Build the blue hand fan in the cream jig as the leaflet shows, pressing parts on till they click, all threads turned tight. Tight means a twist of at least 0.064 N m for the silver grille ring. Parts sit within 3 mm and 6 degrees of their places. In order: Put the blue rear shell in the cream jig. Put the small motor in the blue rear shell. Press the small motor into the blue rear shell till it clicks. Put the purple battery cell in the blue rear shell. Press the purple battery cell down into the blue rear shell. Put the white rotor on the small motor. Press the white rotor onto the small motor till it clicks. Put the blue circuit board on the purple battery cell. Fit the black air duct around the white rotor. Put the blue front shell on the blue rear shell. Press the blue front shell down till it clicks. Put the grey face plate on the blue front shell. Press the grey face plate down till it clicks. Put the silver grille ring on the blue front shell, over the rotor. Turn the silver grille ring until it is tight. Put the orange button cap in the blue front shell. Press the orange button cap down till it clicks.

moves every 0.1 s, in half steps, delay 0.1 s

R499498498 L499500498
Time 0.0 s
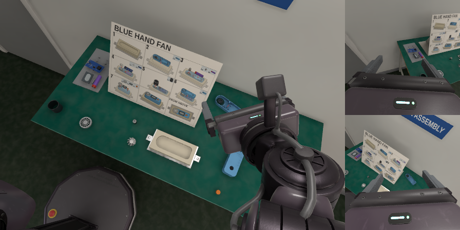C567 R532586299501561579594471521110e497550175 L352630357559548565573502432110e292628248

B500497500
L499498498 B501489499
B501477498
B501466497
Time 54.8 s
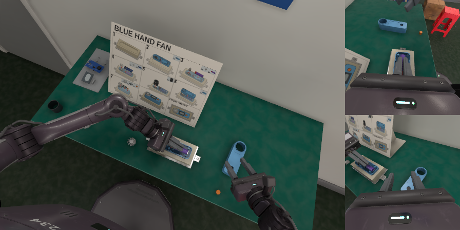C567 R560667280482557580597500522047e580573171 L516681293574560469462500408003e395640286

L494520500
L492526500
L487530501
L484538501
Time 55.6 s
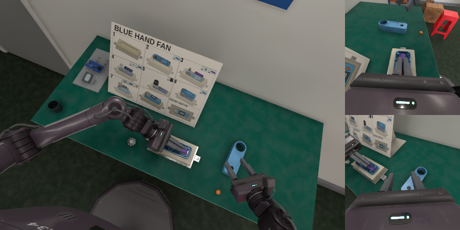C567 R560667279482557580598500522047e580573171 L515683294577556469461502408003e395641284

hold
hold
hold
L484520498
L483498500
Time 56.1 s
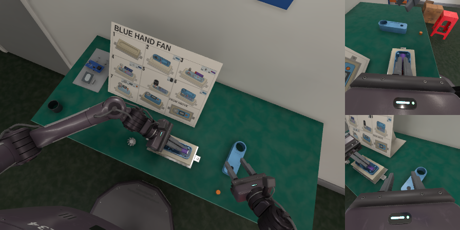C567 R560667279482557580598500522047e580574171 L515683294577556469461502408003e395641284

L483478500501498510500
L480460500503494506540
L469464499501488501540
L452482502500480500540
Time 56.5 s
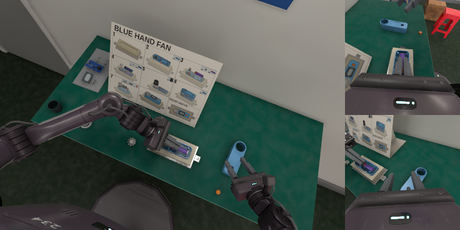C567 R560667280482557580597500522047e580573171 L512677294575560472465500406004e392640285

L435492504499470501539e423498451
L422496508499464501500e411490438
L416500508500464500500e405478435
L416502508501464501500
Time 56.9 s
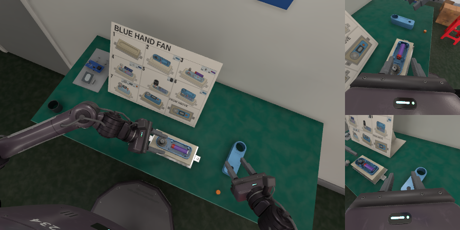C567 R560667280481557580597500522047e580573171 L497676295579560489487499401049e375639276

L418506506500462500500
L415512506500462500500
L415518506500462500500
L416520508500464500500
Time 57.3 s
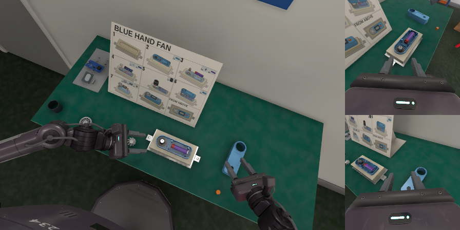C567 R560667280481557580597500522047e580573171 L478678297578561512516499401049e356629262

L421520507500466500500e453450448
L431520505500470500500e467460454
L450518503501478501500e481472468
L469512502501484501500
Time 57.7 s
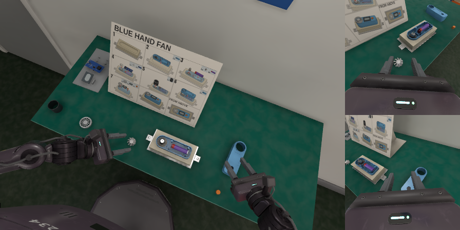C567 R560667280482557580597500522047e580573171 L462682298573561530539499408049e344617251

L484506501
L494502500
hold
hold
hold
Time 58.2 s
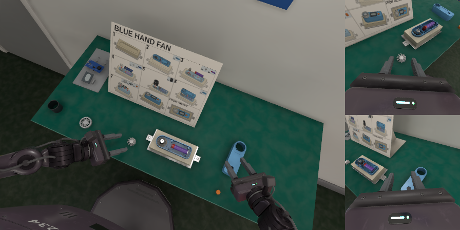C567 R560667280482557580597500522047e580573171 L460683299571562534543500410049e343615249

hold
hold
L501500499
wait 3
L506506503501504499500
L517512509501510499500
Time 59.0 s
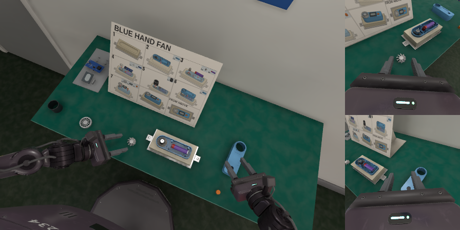C567 R560667280482557580597500522047e580573171 L460683299571562534543500410049e343615249

L525518512500516500500
L527522513500516500500
L520524512500512500500
L513526507500510500500
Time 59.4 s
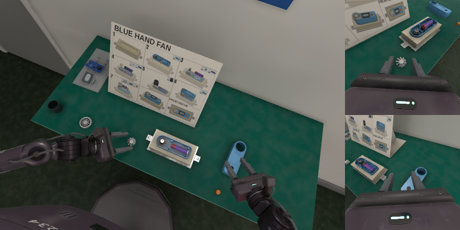C567 R560667280482557580598500522047e580573171 L465687301574561527534500406049e347621252

L507524502
L500520500
hold
hold
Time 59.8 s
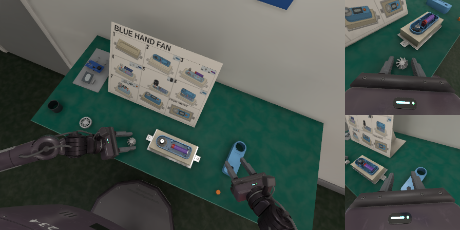C567 R560667280482557580597500522047e580573171 L467693303575561524530500405049e351625254

L499500499
L499500499500500500480
hold
hold
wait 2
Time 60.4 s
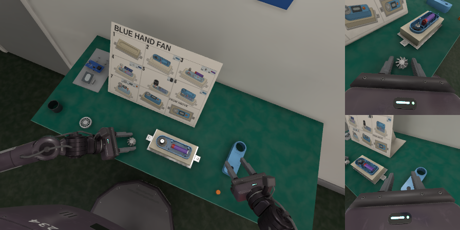C567 R560667280482557580597500522047e580573171 L467693302575561524530500405043e351625254

hold
hold
L499500499500500500494
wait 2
L499478499
L499458499
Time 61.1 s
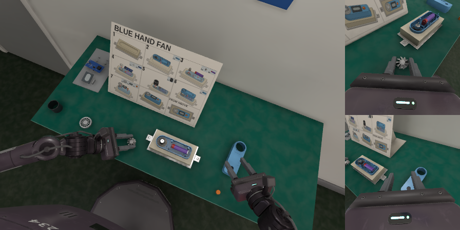C567 R560667280482557580597500522047e580573171 L467693302575561524530500405034e351625254

L504456499500498500500
L510460499500492500500
L524456499500486500500
L535452499500480500500
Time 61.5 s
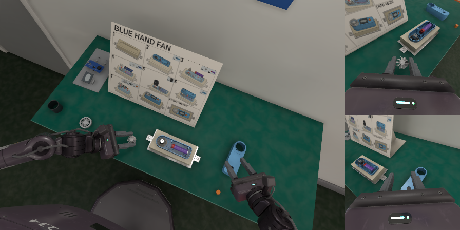C567 R560667280482557580597500522047e580573171 L469683303574562527534500406034e349623255

L550446500501472499500e542552463
L558444500501466499500e562568452
L559452499501464499500e574568471
L558464500500466500500e581562501
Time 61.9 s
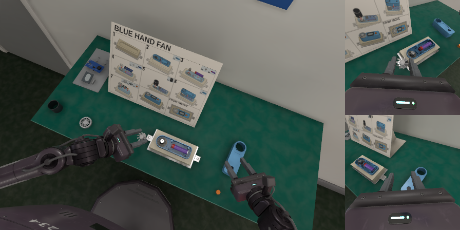C567 R560667280482557580598500522047e580573171 L481672303567561543554500416034e358633248

L550478497500472500500e569544558
L538490497499476499500e559520615
L530498499500478500500e565504637
L524500499499482501500e576496623
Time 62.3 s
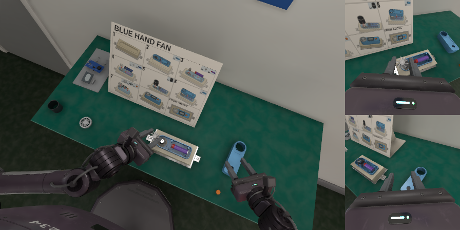C567 R560667280482557580598500522047e580573171 L492668302557561555570499429034e373642260

L523504498499484501500e577492598
L518514496500486500500e569492567
L516526496500488500500e553496538
L510532499500492500500e531496523
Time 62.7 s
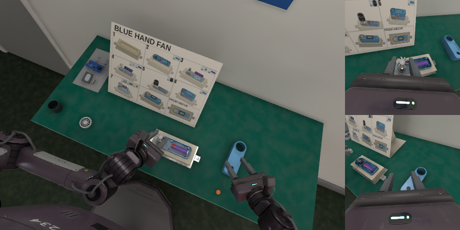C567 R560667280482557580598500522047e580573171 L497670302550561561578500437034e388641281

L503530500e511492520
L499522499e501490518
L497514497e500492514
Le500494508
